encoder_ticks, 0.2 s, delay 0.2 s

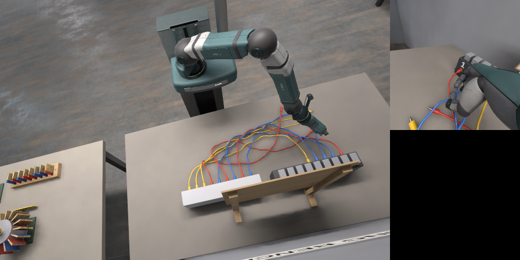R joints -57 62 96 -22 37, 375 547 928, -20 37 -91, 88 47 0, 5, tips 18 33 107, 18 62 108, 6 43 74. Torso joints 817. Base. Camera 799 75 2004, -45 -11 -89, 12 98 -18
1398,2754,3144,1801,2472,5,18,33,107,18,62,108,6,43,74,817,0,0,2048

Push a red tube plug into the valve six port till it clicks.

1384,2838,3103,1770,2437,5,18,33,107,17,62,108,6,43,74,817,0,0,2048
